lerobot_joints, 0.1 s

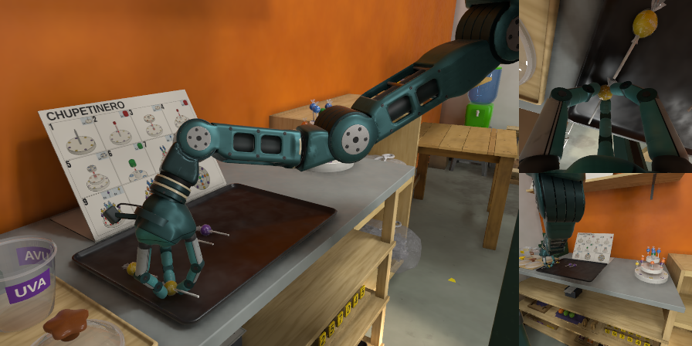R joints -73 55 44 22 -66 144, 222 607 842, 0 0 -100, 27 -96 0, 18, tips 0 -18 152, 15 9 152, -15 9 152. Torso joints 600. Base. Camera -341 796 1237, 79 -51 -33, -55 -84 -1
{"j1.pos": -73.3, "j2.pos": 54.8, "j3.pos": 44.4, "j4.pos": 22.4, "j5.pos": -65.7, "j6.pos": 144.3, "grip.pos": 12, "thumb_x.pos": 0.0, "thumb_y.pos": -18.1, "thumb_z.pos": 152.4, "index_x.pos": 14.8, "index_y.pos": 8.5, "index_z.pos": 152.1, "middle_x.pos": -15.0, "middle_y.pos": 8.7, "middle_z.pos": 152.4, "t1.pos": 599.7, "forward.pos": 0.0, "left.pos": 0.0, "turn_left.pos": 0.0}

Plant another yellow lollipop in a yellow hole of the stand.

{"j1.pos": -73.4, "j2.pos": 54.3, "j3.pos": 49.4, "j4.pos": 21.2, "j5.pos": -69.6, "j6.pos": 145.9, "grip.pos": 2, "thumb_x.pos": 0.0, "thumb_y.pos": -9.0, "thumb_z.pos": 148.7, "index_x.pos": 3.7, "index_y.pos": 2.1, "index_z.pos": 146.6, "middle_x.pos": -3.8, "middle_y.pos": 2.1, "middle_z.pos": 147.0, "t1.pos": 599.7, "forward.pos": 0.1, "left.pos": 0.0, "turn_left.pos": 0.0}
